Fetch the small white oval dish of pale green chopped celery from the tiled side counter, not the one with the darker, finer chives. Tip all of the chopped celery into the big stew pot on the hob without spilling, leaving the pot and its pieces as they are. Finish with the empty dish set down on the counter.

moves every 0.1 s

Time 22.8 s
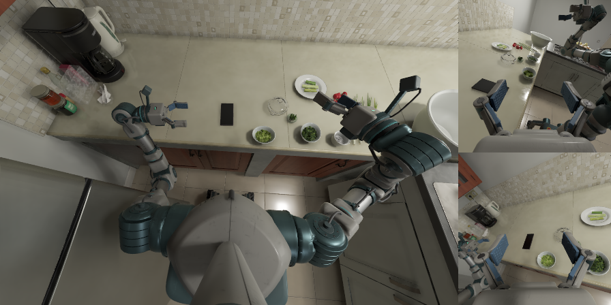C570 R571585321464529589590536524096e632637271 L462624333599513510514473405096e425681284 E504569

R499498499500500500460 L499499499
R498502498500498497460
R497508497501495493460
R496513497502492490460
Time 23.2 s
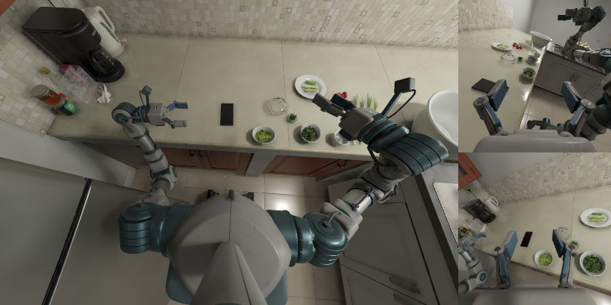C570 R570588320462531587591530529056e632638270 L462624333599513510514473405096e425681284 E504569

R495517496501490488465
R494518496501489487500
R494519496501488486500
R494519496501488486500
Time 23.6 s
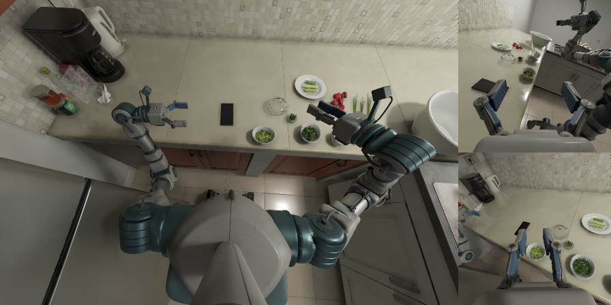C570 R568596319455537581589511545032e631644266 L462624333599513510514473405096e425681284 E504569

R494520496501488486500
R494520496502488486500
R495520497502488486500
R495519497501488486500e497508497
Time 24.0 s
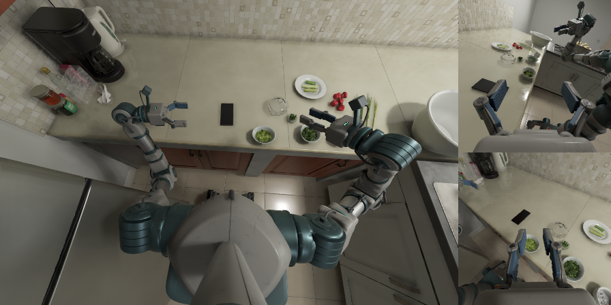C570 R566606318449545573579491560032e631649263 L462624333599513510514473405096e425681284 E504569

R495519497501489485500e498506498
R494520497501489485500
R494520497501488486500
R495519497501488486500
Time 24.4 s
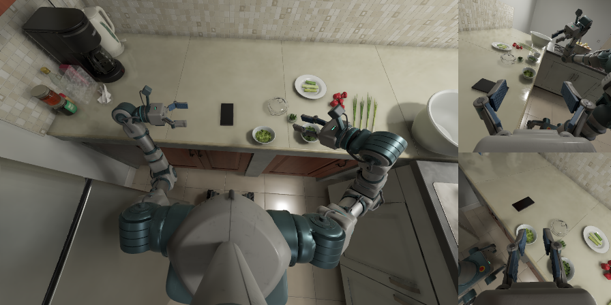C570 R564614317448554566566476571032e630651261 L462624333599513510514473405096e425681284 E504569

R495520498501488486500
R495520498502489486500
R495520498502489486500
R495519498501488485500
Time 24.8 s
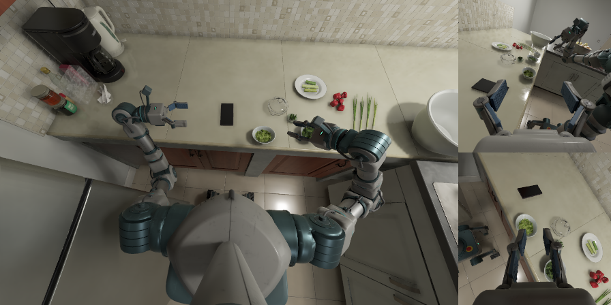C570 R562624317450565558543461581032e630652260 L462624333599513510514473405096e425681284 E504569

R495519499501488485500
R495519499501488486500
R496519499501489486500e498502504
R496519499502489486500
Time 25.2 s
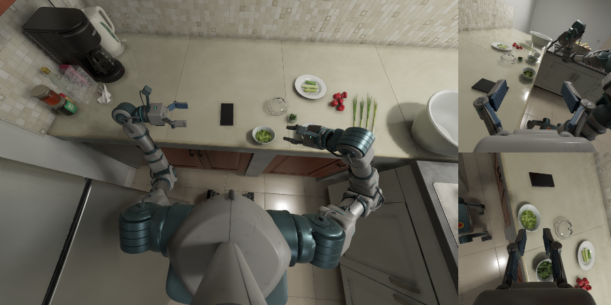C570 R561634317456574551519452586032e630651260 L462624333599513510514473405096e425681284 E504569

R495519500502488486500
R495519501501488486500
R495519501501488486500e500495506
R495519502502488486500e504489504
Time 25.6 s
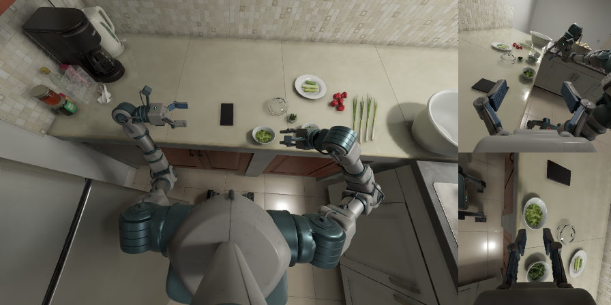C570 R559643318463581545492449586032e630651262 L462624333599513510514473405096e425681284 E504569

R496518503502489486500e503490505
R496518503502489486500
R496517503502489486500
R496515504501490488500
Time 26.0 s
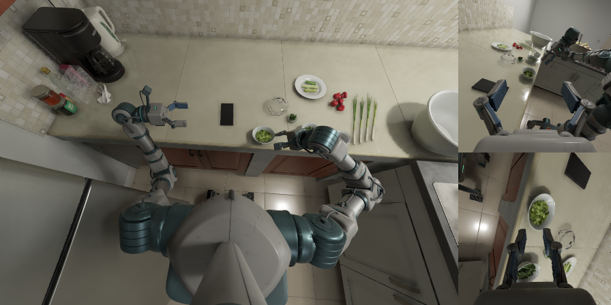C570 R557651320474587542468451581032e630648265 L462624333599513510514473405096e425681284 E504569

R497512504501492490500e495499509
R498508503501495493500e499496506
hold
hold
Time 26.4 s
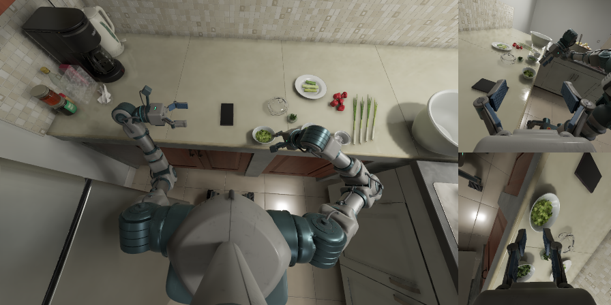C570 R556654322478588542459453578032e629647268 L463624333599513510514473405096e425681284 E504569

hold
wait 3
R499497498
hold
hold
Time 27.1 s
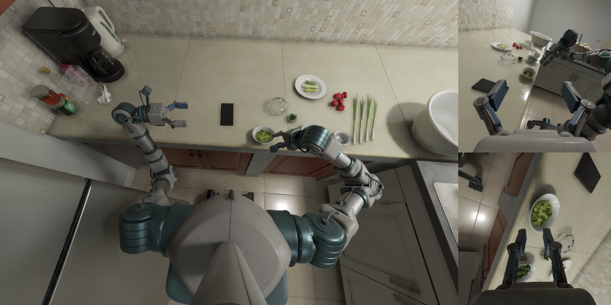C570 R556654321478588542459453578032e629647268 L462624333599513510514473405096e425681284 E504569

R500501499
R499511501
R499523503500499500500
R498529506
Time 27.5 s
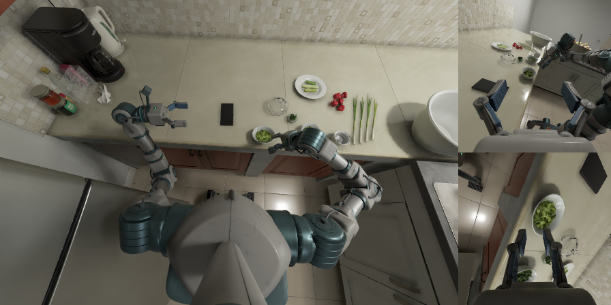C570 R556661323478588541458453578032e629649266 L462624333599513510514473405096e425681284 E504569

R496530508
R495527509
R495523509
R496517507
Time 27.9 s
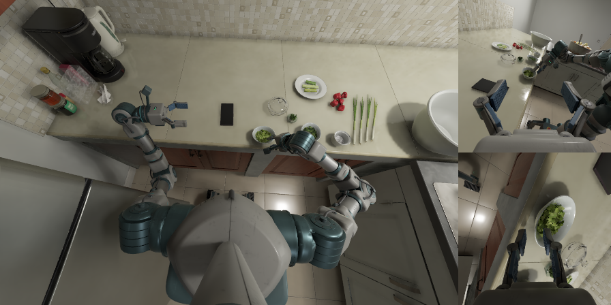C570 R554673327478589541458454578032e627655263 L462624333599513510514473405096e425681284 E504569

R496512505
hold
R499501500
hold
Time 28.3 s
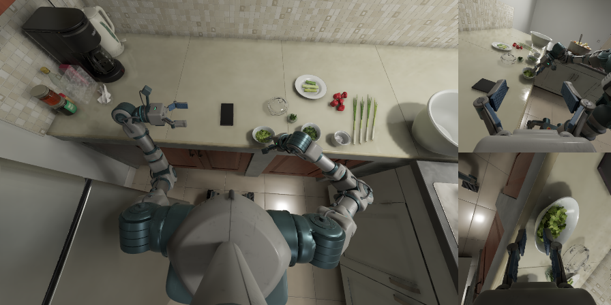C570 R553675328478588541458453578032e626656263 L462624333599513510514473405096e425681284 E504569

hold
R500498499500500500468
hold
hold
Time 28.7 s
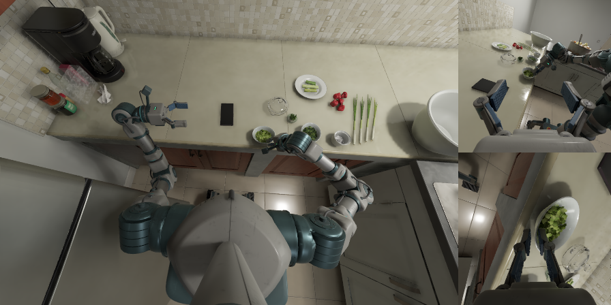C570 R553675328478588541459453578006e626656263 L462624333599513510514473405096e425681284 E504569

hold
hold
hold
R500498498
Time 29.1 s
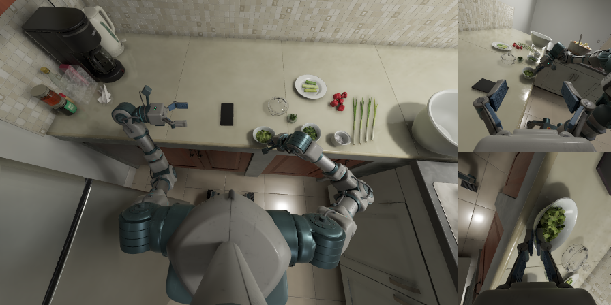C570 R554675328478588542458453578005e627656263 L463624333599513510514473405096e425681284 E504569

R500491499
R500482500500501500500
R501473501500505500500
R502468503500509500500
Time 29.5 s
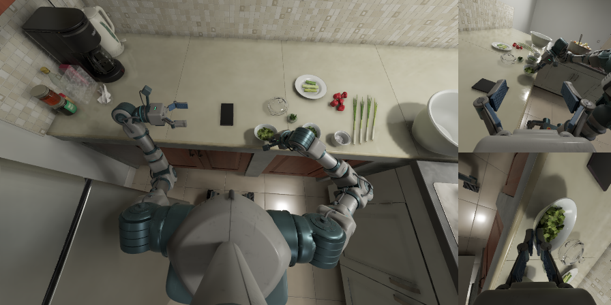C570 R554667328480589542462454580005e626654266 L462624333599513510514473405096e425681284 E504569

R504464506501513500500
R507462509501516500500e496479525
R511463514500518500500e502467523
R515464518500518500500e503463520
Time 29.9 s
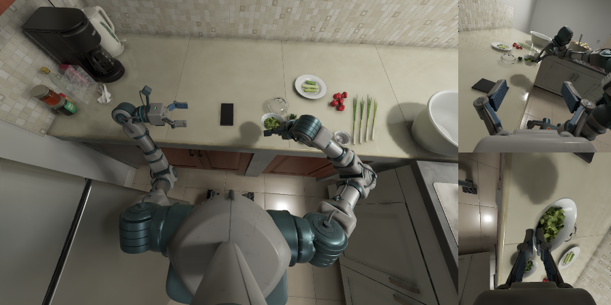C570 R558652334491589545483454587005e624645277 L463624333599513510514473405096e425681284 E504569

R518468522501518500500e504464515
R522474525501518500500e504467511
R525479527501518501500e504470507
R526482528501519501500e503471506
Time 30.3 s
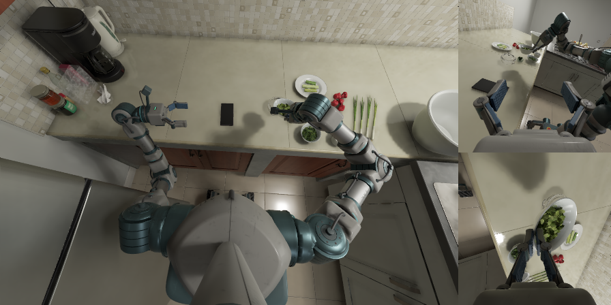C570 R568642345503589546508454588005e626630281 L462624332599513510514473405096e425681284 E504569

R527485528502519500500e500476506
R529488528502518499500e496486507
R529490526501517499500e495489508
R528491524501517500500e496486507
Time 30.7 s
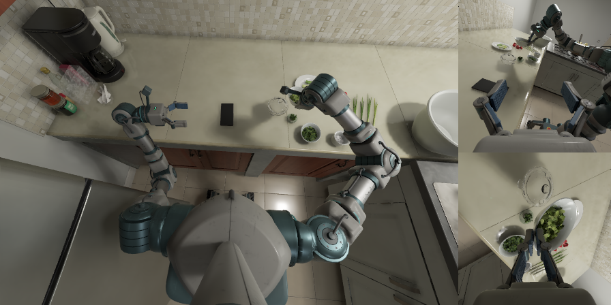C570 R580638358516589543531454583005e625622284 L462624332599513510514473405096e425681284 E504569

R524491520501515500500e496487507
R520491516501512499500
R511494508501506499500
hold
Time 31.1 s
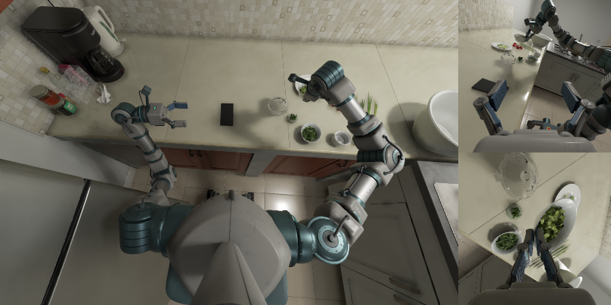C570 R587635363522588541543453577005e624618286 L462623332599513510514473405096e425681284 E504569

hold
R499499498
hold
hold
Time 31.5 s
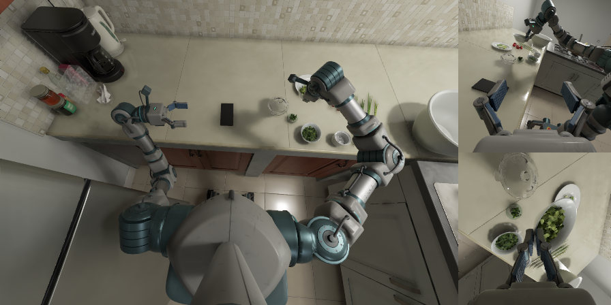C570 R587635363522588541542453577004e624618286 L462624332599513510514473405096e425681284 E504569

hold
E488496
E462487
E429476
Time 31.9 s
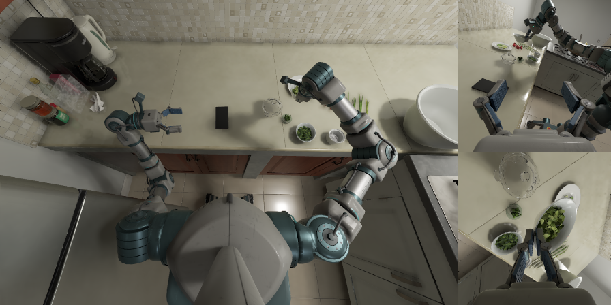C568 R575636369519588543536453581004e619619295 L454624328597513519522473406096e421682276 E499567

E396466
E372458
E360454
E361454
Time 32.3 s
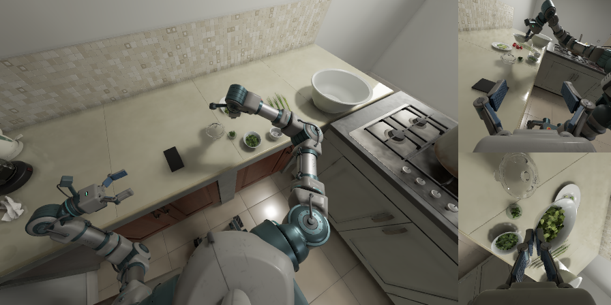C558 R494639384494588546489453588004e570622344 L412628286574513566567473431096e409685225 E468557

E376458
E403467
E438479
hold
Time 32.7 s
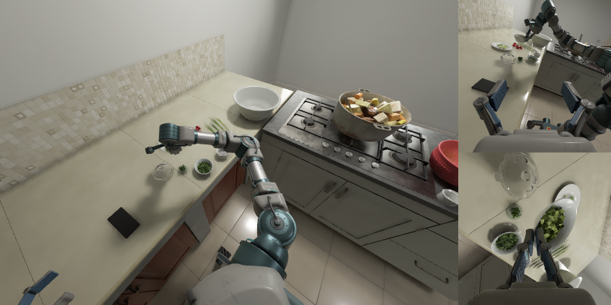C550 R434642367476588540455453576004e519625359 L396631244542513590589473462096e418688187 E445549

hold
hold
hold
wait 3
B500495496
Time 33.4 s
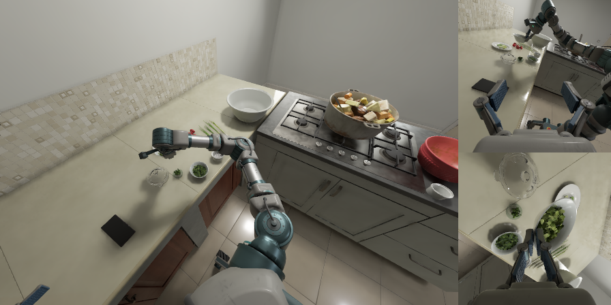C550 R430643365475588540454453575004e516625359 L396631242540513591590473465096e419688185 E443549

B499483488
B498469478
B497457470
B496447463
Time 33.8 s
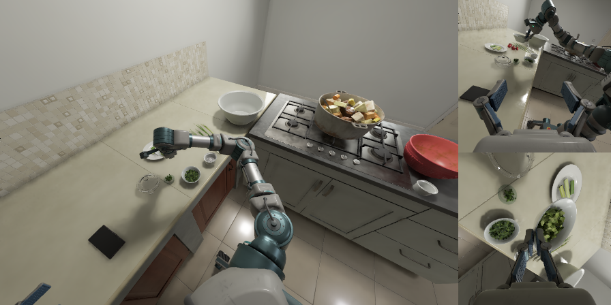C549 R432642368476588541453453575005e520626364 L398631244540512591589473464096e422689190 E443549

B496440458
B495439456
B495441456
B495445459
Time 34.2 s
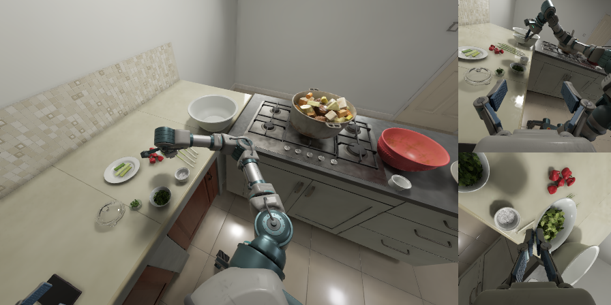C550 R431643366475589539454453575005e517625359 L397631242540514591590473465096e419688185 E443549

B496452464
B497462471
B498475480
B499488491
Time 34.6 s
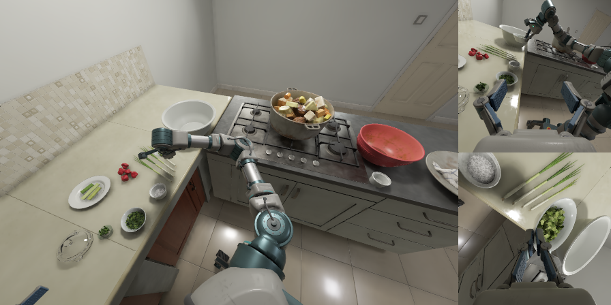C551 R429643363474588539454453575005e513625355 L394630239540514591590473465096e417688181 E443549

hold
hold
hold
hold
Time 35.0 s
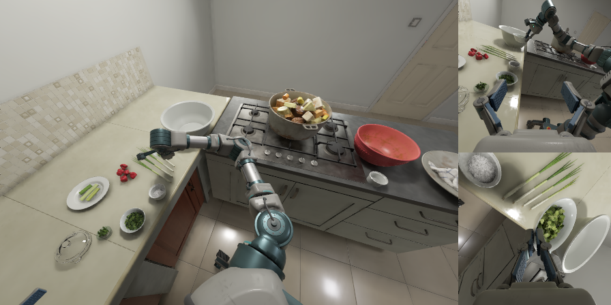C550 R429642364475588540453453575005e515625359 L395631240540513591589473465096e419688184 E443549

hold
hold
hold
hold
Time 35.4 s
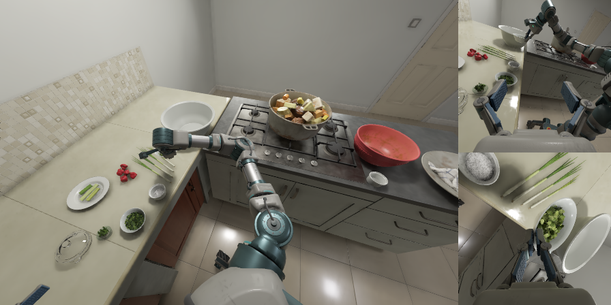C550 R430643365475588540454453575005e516625359 L396631242540513591590473465096e419688185 E443549

hold
B500500500
R501495498 L501497498e499498496
R501491499e499494499 L501492499e498493487
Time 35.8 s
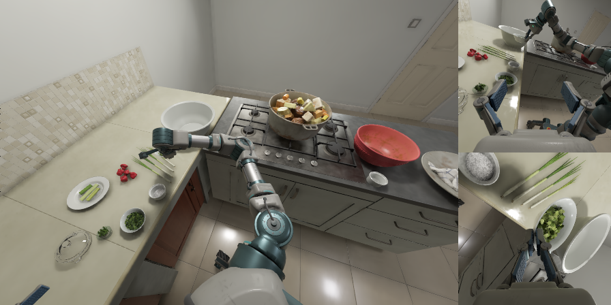C550 R430642365475588540454453575004e516625359 L396631242540513591590473465096e419688184 E443549

R501487499e499489498 L501487499e497487482
R501482498e499485498 L501483497e498482482
R501479498e499481498 L501480497e499478482
R501475499e499478497 L501476498e498475483
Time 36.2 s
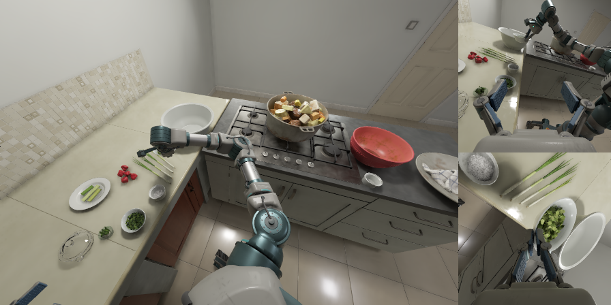C550 R428642367475588540454453575004e514625360 L393630243540513591589473464096e415687178 E443549

R501472499e498476498 L501473499e496473485
R501473498e498477498 L500473499e496473488
R500475498e498478498 L500475499e498475490
R500477499e499479498 L500478499e499476491
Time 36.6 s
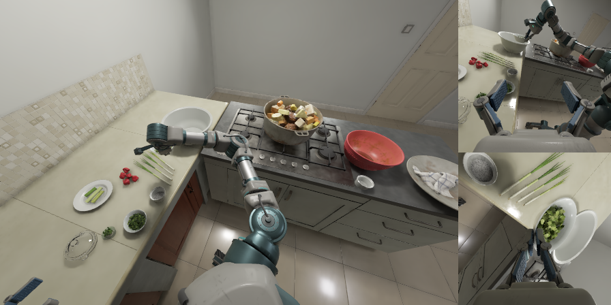C550 R425640369475588540454453575004e510624362 L390628245540513591589473464096e411685174 E443549

R501477499e499479498 L500478499e500477492
R501479499e499480498 L501479499e501477493
R501478499e499479498 L501479498e501477493
R501477499e499478499 L501477498e499476493
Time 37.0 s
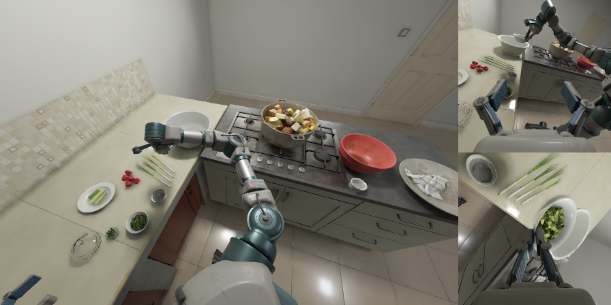C550 R422641370475588540454453575004e508624362 L388629247540513591589473464096e409684172 E443549

R501477499e499479499 L501478499e499477494
R501477499e498480499 L501478499e499477494
R501478499e498480499 L501479499e499477494
R501479499e499480499 L500479499e500478494
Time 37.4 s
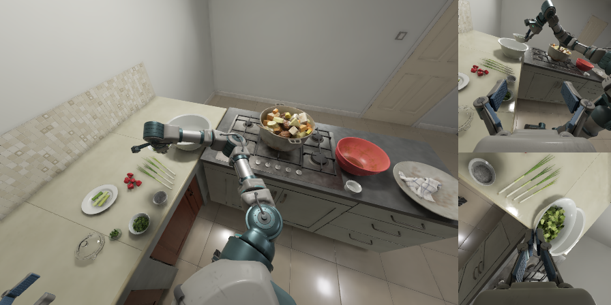C550 R421641371475588540453453575004e507623363 L387629248540513591589473464096e407683170 E443549

R501478499e498480499 L500478499e499477495
R501477499e498479499 L501477499e498476494
R501478499e498480499 L501479499e499477495
R501478499e498480499 L501479499e500477495
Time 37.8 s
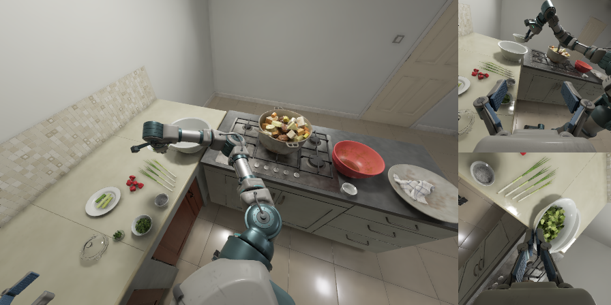C550 R420641372475588540454453575004e507623363 L386629248540513591589473464096e406681167 E443549

R501477499e498478499 L501478499e499476494
R501477499e498478499 L501478499e499476494
R501476499e498479499 L501477499e498475494
R501477499e498479499 L501478499e498476494
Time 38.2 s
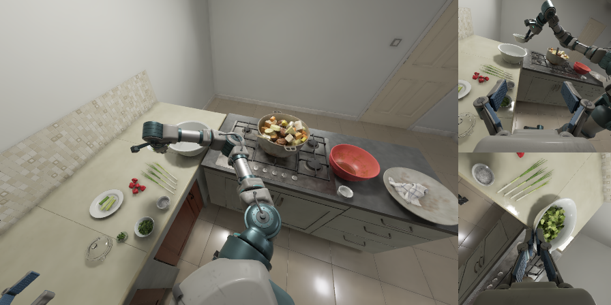C550 R420641372475588540454453575004e506623363 L385629249540513591589473464096e405680165 E443549

R501478499e498480499 L501479498e498477494
R501479499e498481499 L501479498e498477494
R501479499e498481499 L501479499e499476493
R501482498e499482499 L501483499e501477492
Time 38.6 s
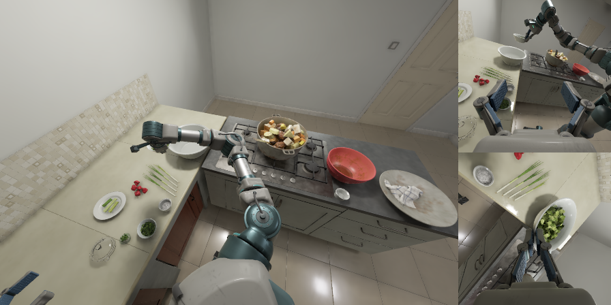C550 R419641372475588540454453575004e506623364 L385629249540513591589473464096e405679161 E443549

R501486498e499485500 L501487499e501481492
R502492499e499492500 L501492499e499487493
Le498493495
hold
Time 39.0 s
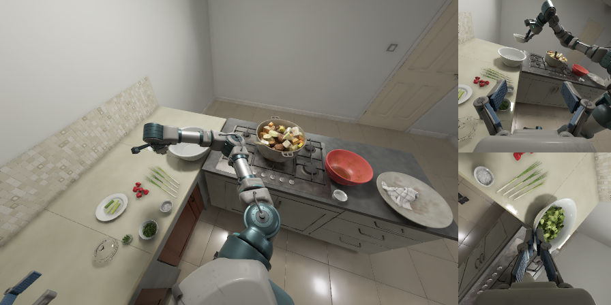C550 R419643372475588540454453575004e507624364 L385631249540513591589473464096e405678158 E443549

hold
R501497499 L501497499
hold
B501499499
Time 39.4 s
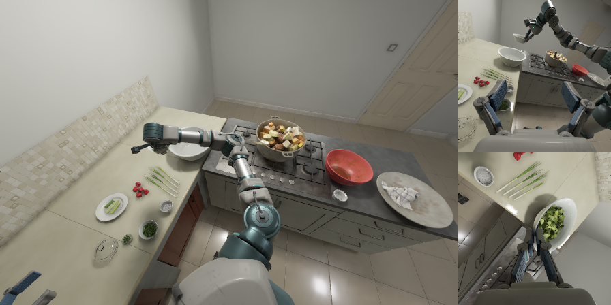C550 R419643372475588540454453575004e507624364 L385631249540513591589473464096e405677158 E443549

B503497493
B506493484
B511488473
B515483463
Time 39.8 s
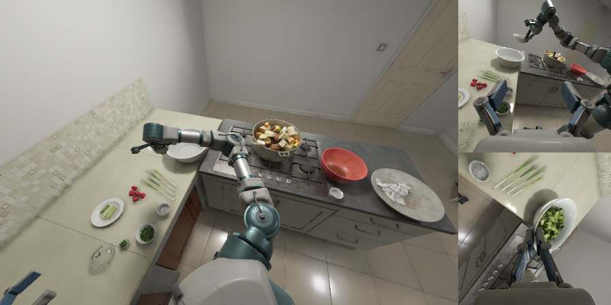C550 R420642373475588540453453575004e507624367 L385631250540513591589473464096e405677161 E443549

B519478454
B522474445
B524471438
B526468432
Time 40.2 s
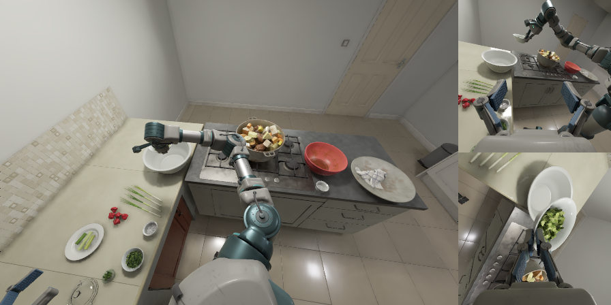C550 R421643374475588540454453575005e509624366 L386631251540513591589473464096e406677160 E443549

B528466427
B530464423
B530463420
B530463420
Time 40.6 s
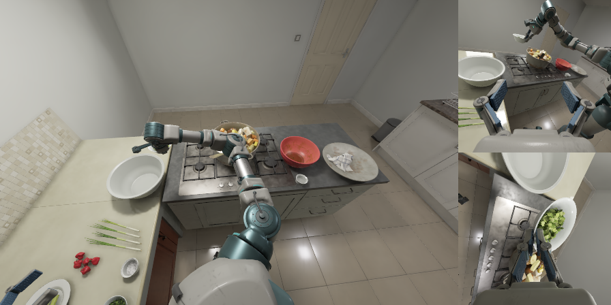C550 R420643373475588540454453575005e509624365 L386631250541513590589473464096e406677159 E443549

B530463421
B530464423
B528466426
B526468431
